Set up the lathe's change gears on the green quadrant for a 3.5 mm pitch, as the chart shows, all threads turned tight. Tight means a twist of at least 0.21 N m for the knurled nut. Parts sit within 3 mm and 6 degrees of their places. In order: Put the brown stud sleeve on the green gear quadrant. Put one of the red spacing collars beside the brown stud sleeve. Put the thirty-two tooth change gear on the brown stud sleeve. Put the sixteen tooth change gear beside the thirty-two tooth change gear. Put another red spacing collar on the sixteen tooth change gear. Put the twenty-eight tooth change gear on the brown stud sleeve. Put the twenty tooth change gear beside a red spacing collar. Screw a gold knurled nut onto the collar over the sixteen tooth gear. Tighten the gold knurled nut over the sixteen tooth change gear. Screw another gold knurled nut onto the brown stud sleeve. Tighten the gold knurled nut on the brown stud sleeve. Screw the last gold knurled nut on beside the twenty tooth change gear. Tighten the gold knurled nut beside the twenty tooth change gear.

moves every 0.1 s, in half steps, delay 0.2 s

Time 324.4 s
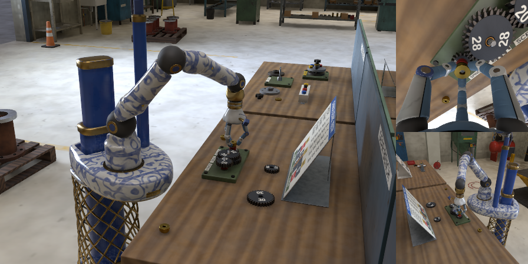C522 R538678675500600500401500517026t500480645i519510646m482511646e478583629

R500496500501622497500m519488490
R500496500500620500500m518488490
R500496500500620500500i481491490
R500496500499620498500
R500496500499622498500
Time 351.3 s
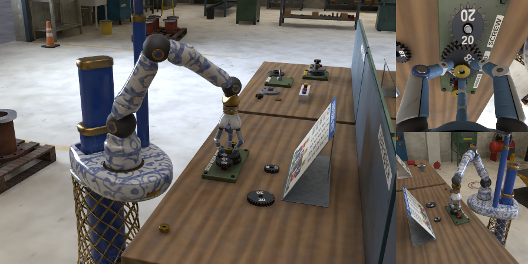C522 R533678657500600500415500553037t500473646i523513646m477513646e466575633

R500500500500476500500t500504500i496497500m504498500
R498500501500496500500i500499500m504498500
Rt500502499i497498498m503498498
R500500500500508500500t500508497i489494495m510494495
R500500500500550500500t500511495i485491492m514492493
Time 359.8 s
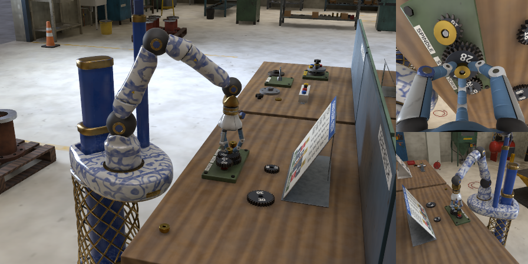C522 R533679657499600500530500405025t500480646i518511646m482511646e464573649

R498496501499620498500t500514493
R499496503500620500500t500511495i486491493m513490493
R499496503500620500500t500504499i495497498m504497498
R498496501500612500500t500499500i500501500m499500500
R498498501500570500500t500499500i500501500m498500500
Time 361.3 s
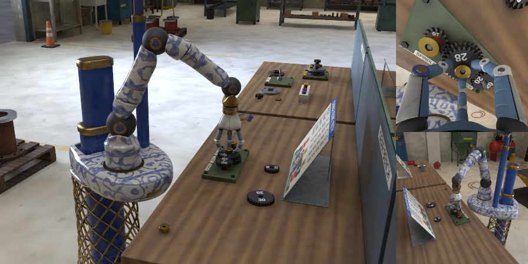C522 R533679657500600500502500400040t500472647i525514646m476514647e464572650

R500500500499388503500
R501500497500388500500
R499500498500390500500
R500500500500392500500
R500500500501390502500
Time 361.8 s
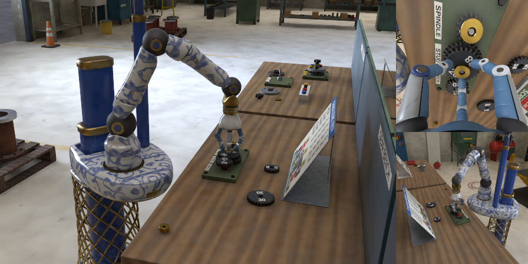C522 R533679657500600500587500450040t500472647i524514647m476514647e464573647

R500498500501390502500
R499498498500388500500
R500500500500390500500e502500492
R500502500498390501500
R500500500498390501500
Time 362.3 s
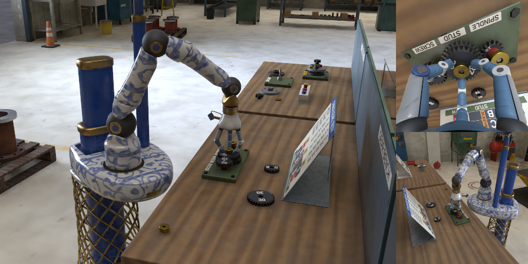C522 R532679657500600500587499549040t500472647i524514647m476514647e464573643

R499500498501390502500
R500500500501390502500
R500500500500388500500t500503500i497498500m503498500
R500500500500390500500t500505500i495497500m505497500
R499500498500398500500t500505500
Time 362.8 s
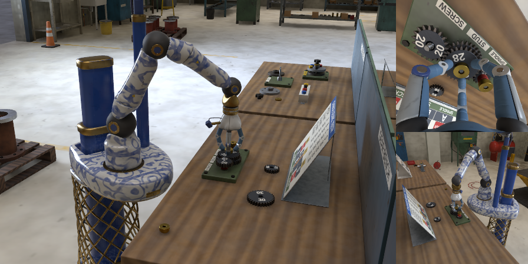C522 R533679657500600500503500600040t500472647i524514647m476514647e465573639

R502500499500436500500t500505500i495497500m505497500
R500498500500476500500t500501499i498499499m502499499
Rt500507497i491495496m508495496
Rt500512494i485491492m514492492
R500500500500508500500t500514494i483490491m516491491
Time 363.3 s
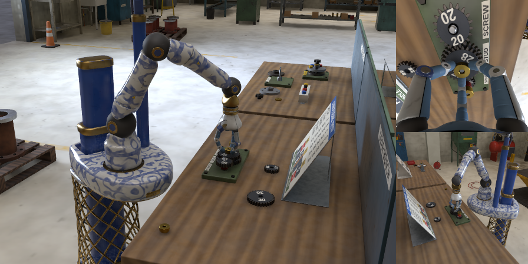C522 R533679657500600500446500584029t500477647i520511647m481511647e466574635

R500498500500546500500t500516493i481488489m519490490
R500498500500588500500m519489490
R498498501500608500500t500516493i479488488m520488489
R498498501499610498500t500519491i476487485m521486487
R498498501499612498500t500521489i473486483m524485484
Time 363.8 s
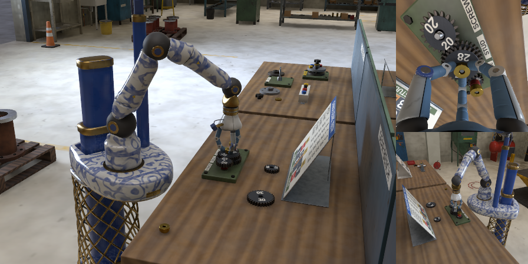C522 R533679657500600500487500599025t500479646i519509646m483511646e466574637

R498498501500612500500t500521489i473486482m525484483
R498498501500612500500i473486483m525484484
R498496501500612500500i474486483
R498496501501612497500
R498498501501612497500
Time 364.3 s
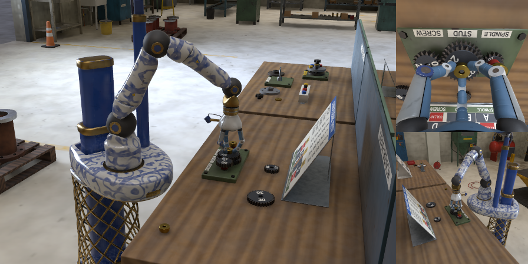C522 R533679657500600500579500562025t500479646i518510646m483510646e465573642

R498496501500612500500
R499496503500610500500
R499496503499610498500
R499496503499612498500
R499496503500612500500
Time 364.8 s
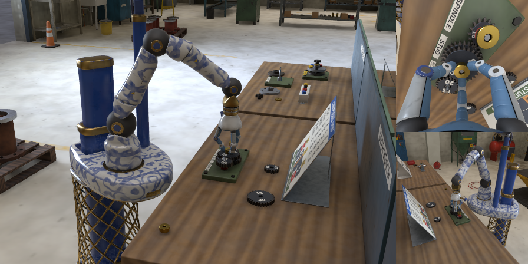C522 R533679657500600500593500463025t500479645i517510646m482510646e465573646

R499496503502612499500
R499496503501612497500
R499496503499608498500t500519491m523482484
R501496502500592500500i472491484m520479484
R501496502500572500500i470494484m517476485
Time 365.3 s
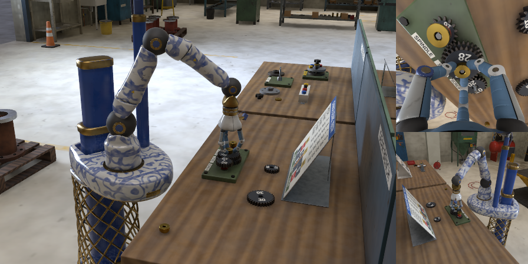C522 R532679657500600500516500401025t500480645i520506646m486515646e464572650

R498496501500542500500t500518491i470497484m515473485
R498496501t500517492i471500486m512471486
R498496501t500516492i471503487m510470486
Rt501515493i472504488m509469487
R498496501499504498500t501515493i473506488m508469487
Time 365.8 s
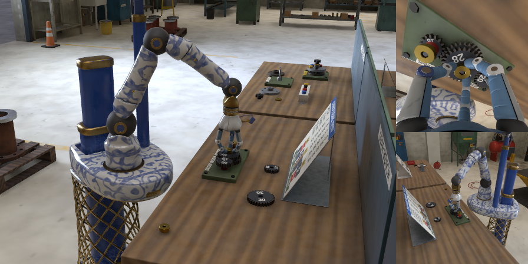C522 R533679657500600500473500404024t500481645i520502645m489518645e464572651

R498496501500520500500t501515493i473506489
R498496501500534500500t501515493i473507489
R496496500500528500500t501515493
Rt501515493
hold
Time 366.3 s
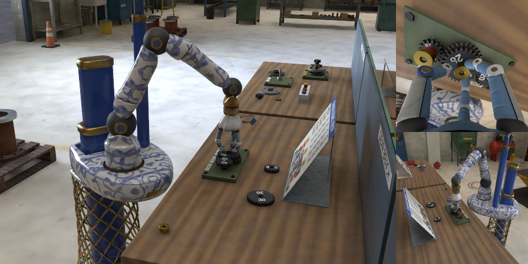C522 R533679657500600500459500409024t500480645i519504645m487518646e464572652

R497496502
Rt501511495i479502492m510478491
R497496502500500500500t500504499i494500498m504494498
Rt500499500i501500500m499500500
R497496502500498500500t500499500i501501500m498500500
Rt500498500i500502500m497499500
Rt500498500i500502500m497500500
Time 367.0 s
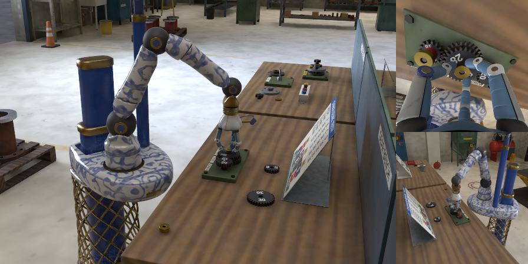C522 R533679657500600500458500409028t500479646i521503646m487520646e464572652

R499500498t500494500i504505500m494501500
Ri504507499m492498500
Rt500495501i503509500m493497501
R500494500500498500500m495496501
R499472498500496500500t500496501i502505501m495499501
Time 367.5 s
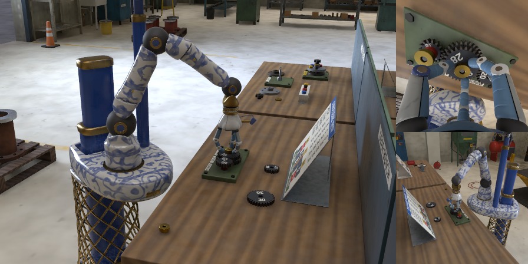C522 R533679657500600500458500409038t500473646i525509646m479518646e464572652

R494450490499490498500m496500500
R474446455498476485500t500497500
R456456419495462470500m498500500
R442470394487452461500
R441484388478446462500
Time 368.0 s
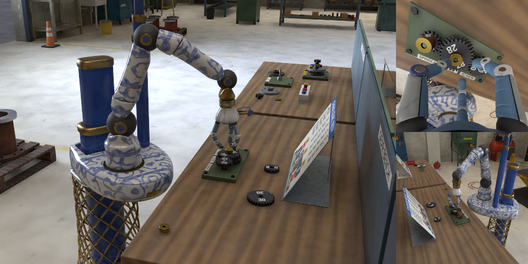C522 R530669651508600500471502404047t500468647i527515647m473516647e456569650

R441492388473442479500
R442498385468438499500
R446502385467436511500
R445500383467436516500
R443500384469434518500
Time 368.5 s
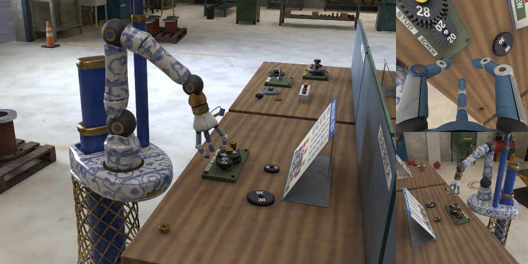C522 R515666620530595491523483404047t500468647i527515647m473516647e429565647

R443500384466434517500
R445498383463434516500
R444496386461434517500
R444498386462436522500
R445500383467438526500
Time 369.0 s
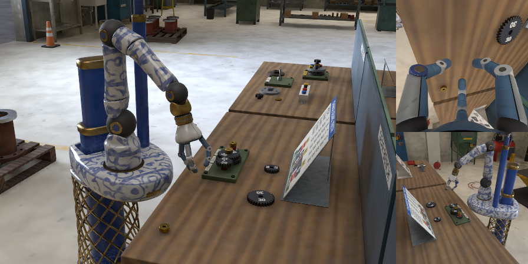C522 R500666589527594478575465444047t500468647i527515647m473516647e427565645

R450502387487442532500
R453504392507446541500e619516456
R458514392521448541500
R456524390532448539500
R461548409529452527500
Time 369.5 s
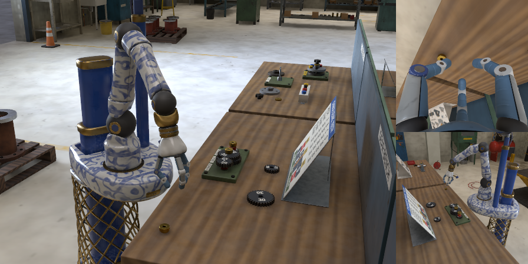C522 R486666559514597480599485496047t500468647i527515647m473516647e442566639

R473570439517460513500
R485566469506472506500
R494552487499484503500
R501530497497492499500
R500512500
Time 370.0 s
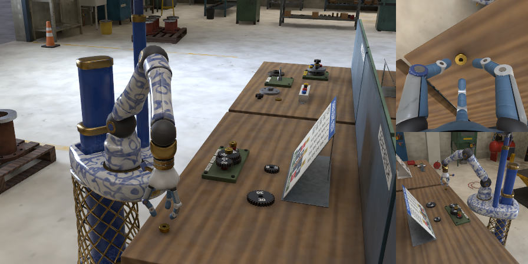C522 R478681542500600501595500530047t500468647i527516647m473516647e465581614

R500504500
hold
hold
R500518500t500502500i499500500m501499500
R500538500t500503499i497498499m504498499
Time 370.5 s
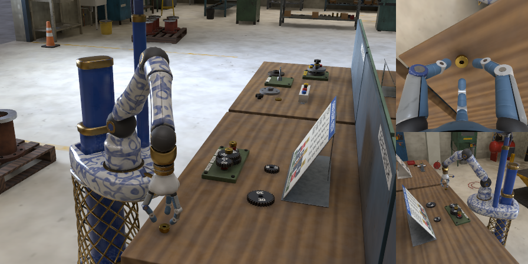C522 R478684542500600500595500532047t500468647i527516647m473516647e465582612

R500542500t500509498i490494497m510494497
R500532500t500505500i496498500m504498500
R500520500t500508501i494497501m506497501
R500510500t500503501i499500502m501499502
R498504501t500499500i497498500m503498500
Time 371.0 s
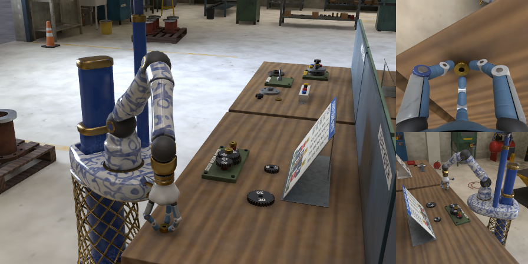C522 R478692542500600500595500532033t500475646i521512645m479512646e467585610

R500504500t500503499
Rt500508497i492495496m508495496
Rt500513495i486492493m514492493
Rt500514494i484491491m516491491
Rt500511496i486492494m513492494
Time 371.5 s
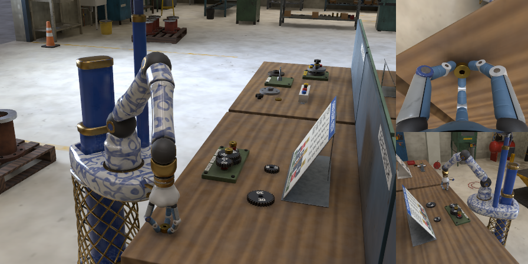C522 R478694542500600500595500532027t500479646i519511646m482511646e467585609

R498494501m513492494
R498472501500496500500e499492513
R500444504500492500500
R507416515499476498500
R515400531494460499500t500512495i486492493m514492493
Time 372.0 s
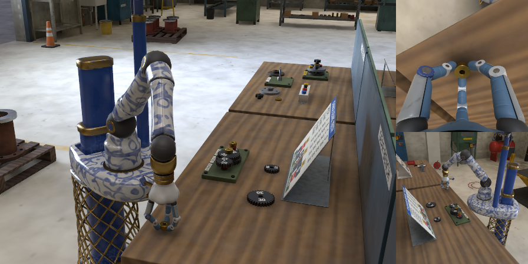C522 R477690542500600500594500534026t500479646i518511646m482511646e467585610

R528408558480450494500t500513494i484491491m516491491
R539432584465444486500t500515493i482490490m518490490
R548458605456436483500i481489489m519489489
R550480613453430482500
R557492616467424493500t500515493m518489490
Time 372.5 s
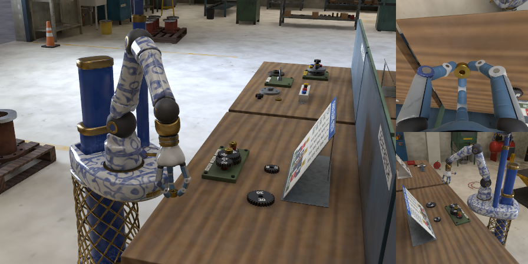C522 R485668556510598482572505569025t500480646i518511646m482511646e451570630

R558496615483422506500
R562500612492420514500
R560502613497420518500
R560500613496420517500
R559500612495422515500
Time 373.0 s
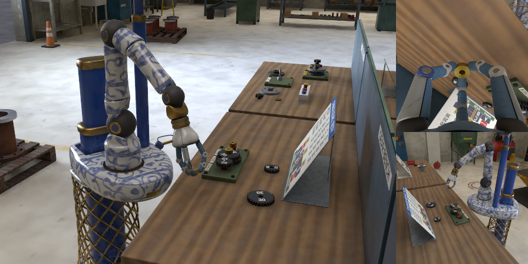C522 R501666587528593475509523597025t500480646i518510646m482511646e429565645

R558502615497424514500
R560502613498428515500
R565504613504430528500
R563506611510436541500
R560510602510446541500i481490489
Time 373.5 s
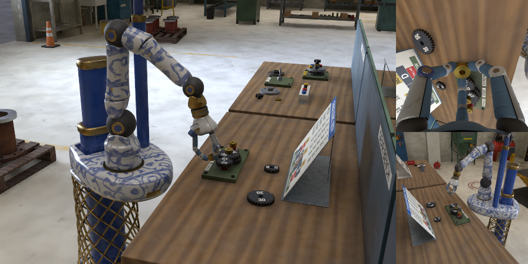C522 R516667618525596490441524577025t500480646i518510646m482511646e431565646

R549512585508458531500
R530520555506472517500
R515526524504486507500e538510511
R504520507503494501500e517506508
R501510502
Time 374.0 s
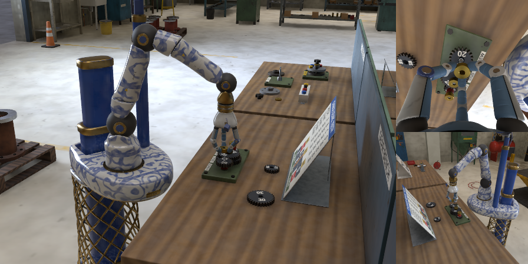C522 R527671640500600500412500548025t500480646i518511646m482510646e455569648

hold
hold
hold
R501504497
R500508493
R501510494
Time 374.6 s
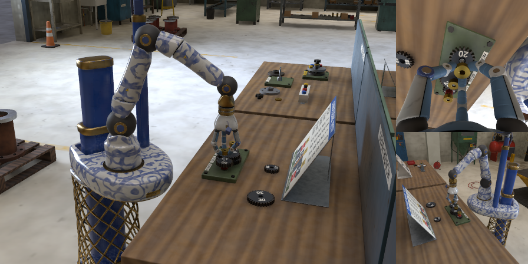C522 R528673640500600501412500547025t500480646i518511646m482510646e457570649

R501508497
R500508500498500501500
R500510500
R500510500t500516492i481491490m519491490
R500510500
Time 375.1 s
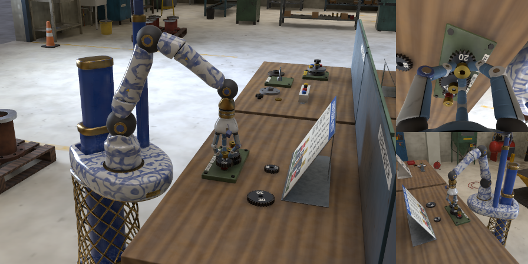C522 R528676639500600500412500547025t500480646i518511646m482510646e459570649

R499510498
hold
R500502500
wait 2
R500502500500550500500
R500502500500600500500
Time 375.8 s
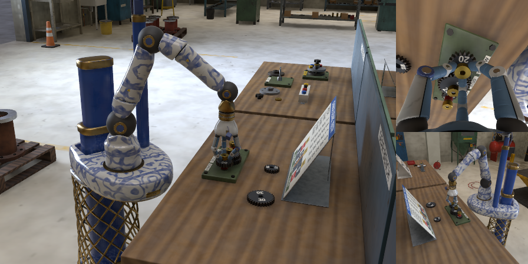C522 R528678639500600500412500547025t500481646i518512646m483511646e460571649

R500502500499620498500
R500502500499622498500
R500502500500622500500e505502518
R500502500500622500500t500514493m518488490
R501502502500622500500
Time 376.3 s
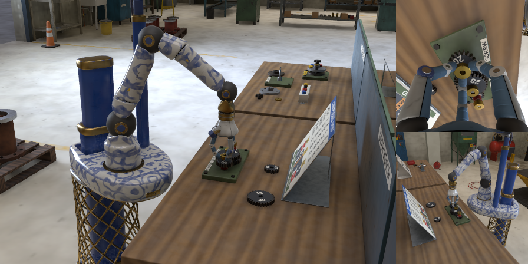C522 R528678639500600500472500596025t500481646i518511646m483512646e460571651

R501502502500622500500
R501502502500622500500
R501502502500622500500e505504523
R501502502500622500500
R503502501500622500500
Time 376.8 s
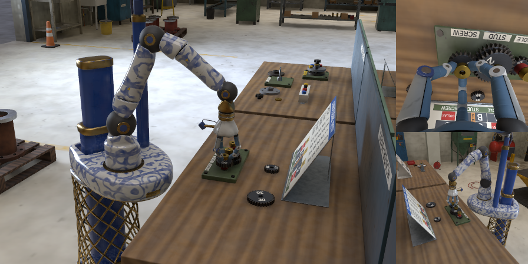C522 R528678639500600500574500567025t500480646i518511646m483511646e461571655

R503502501500622500500
R503502501500622500500e505506527
R503502501499622498500
R503502501499622498500
R503502501500622500500
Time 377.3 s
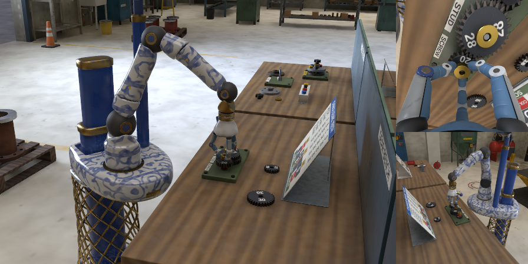C522 R527678639500600500593500462025t500480646i518510645m483511646e462572660

R503502501500622500500e511512536
R504502502500622500500
R503502501500622500500
R503502501500622500500e512518545
R501502502500622500500
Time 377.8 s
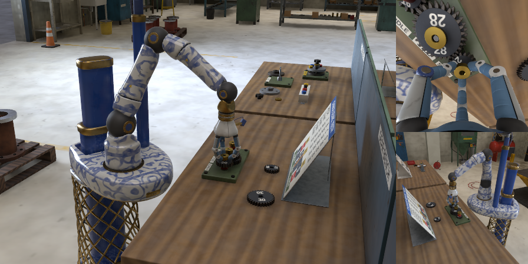C522 R527679639500600500506500400025t500480645i518511645m482511646e464575668

R501500502500622500500
R501502502500622500500t500511495i485493493m514492493
R502502503498622501500t500504498i494498498m505497498e518536555
R502500503500612500500t500499500i500501500m499500500
R501502502500568500500t500498500i500501500
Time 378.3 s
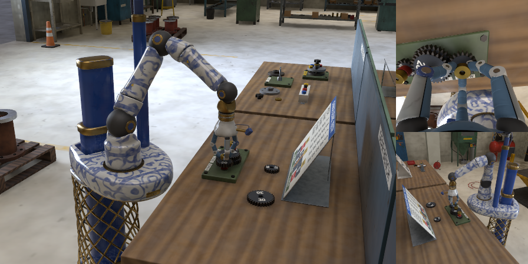C522 R528679639500600500412500452025t500480645i518511646m483511646e467580680

R501502502500516500500t500498500i500500499m498500500
R500500500500454500500t500498500i500501499m497501500
R500500500500404500500t500497500i501501499m496502500e487474465
R499500498500384500500i502500500m497501500
R500498500500380500500
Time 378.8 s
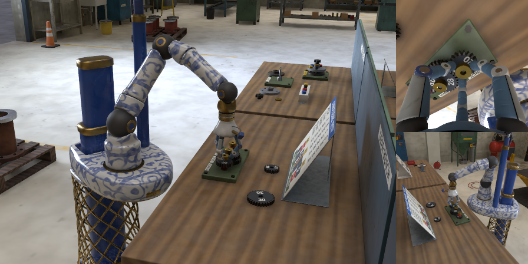C522 R528679639500600500401500488031t500478645i521514646m481512646e469584685

R499498498500380500500t500498500m499500500
R501498497502380499500t500498501m498500501
R500498500502380499500t500498501i501500501e490482461
R500498500500380500500t500498501
R500500500500380500500i501500501
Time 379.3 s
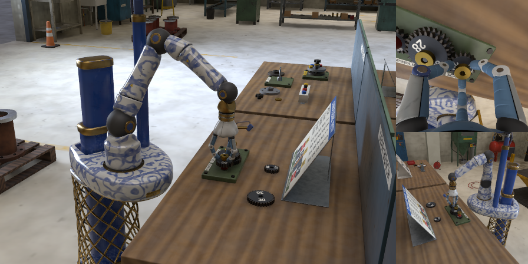C522 R528679639500600500466500406036t500474646i523514646m477513646e465576672

R501500497500380500500
R499498498500380500500
R498498501500378500500e492494477
R500500500500378500500
R500500500500380500500
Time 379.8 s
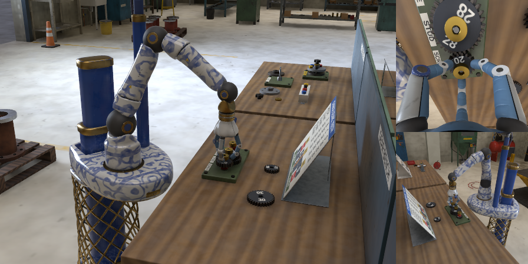C522 R528679639500600500570500428039t500472647i524514647m476513647e462573662

R499498498501380502500
R500498500501380502500
R500500500500380500500
R500500500500380500500m500501500e498498489
R500500500500380500500
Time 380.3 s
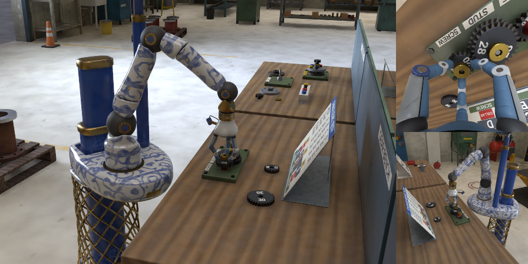C522 R528678639500600500595500533039t500472647i524514647m476513647e461572656

R500500500500380500500
R499498498500380500500
R499498498500378500500
R500500500500380500500
R500500500501380502500t500503500i497498500m503498500e500500493
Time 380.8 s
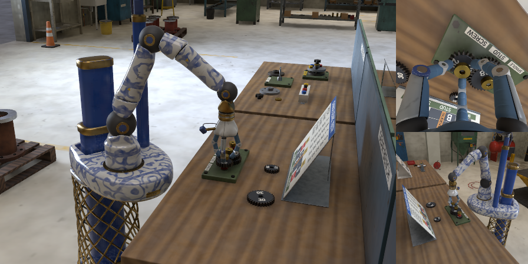C522 R528678639500600500512500599039t500472647i524514647m476514647e460571652

R500498500501380502500t500505500i495497500m505497500
R500498500500388500500t500505500i495497500m505497500
R499500498500430500500t500505500i495497500m505497500
R500500500500474500500t500501500i497498499m503498499
Rt500505497i491495495m509495495
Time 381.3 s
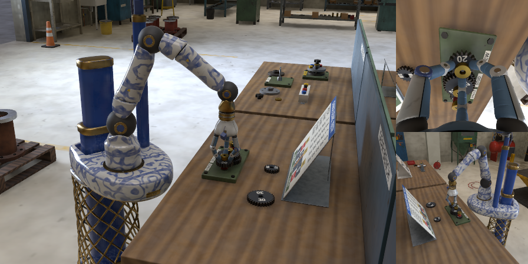C522 R528678639500600500417500556031t500477647i521512647m480512647e460571649

R500500500t500510495i485491492m515491492
R500500500500508500500t500508496i487492493m513493493
R500498500500550500500t500508496i487492493m514493493
R500498500499596498500
R500498500499616498500t500509496i485493492m514492493
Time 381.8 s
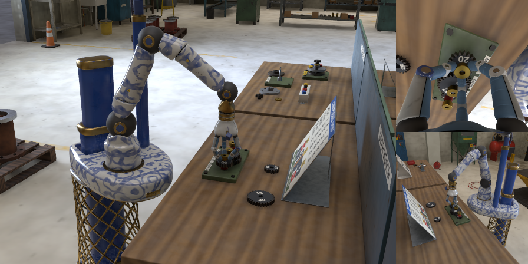C522 R528678639500600500412500548026t500480645i519510646m481510646e460571649

R500498500500620500500t500511495i483492491m516490491e504500517
R502498499500620500500t500513495i480491490m517489491
R502498499500622500500t500513494i480491489m518489489
R500498500500622500500m518489490
R500498500500620500500i479491489e500502519
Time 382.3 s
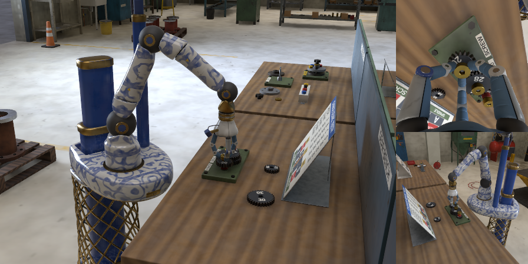C522 R528678639500600500493500600025t500479645i519510646m482510646e461571652

R500498500499620498500
R501498502499622498500
R500498500500620500500
R502498499500620500500e504504521
R503498501500620500500
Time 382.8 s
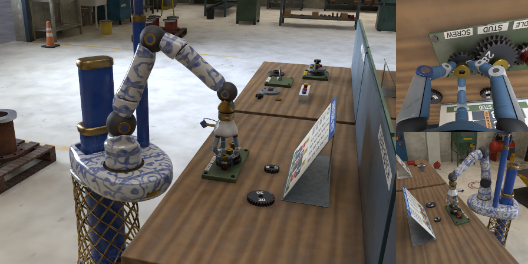C522 R528679639500600500587500549025t500479645i518510646m482510646e461571656

R501498502500622500500
R500498500500622500500
R501498502500622500500e504506528
R501498502500620500500
R501498502500620500500t500514494i481492490
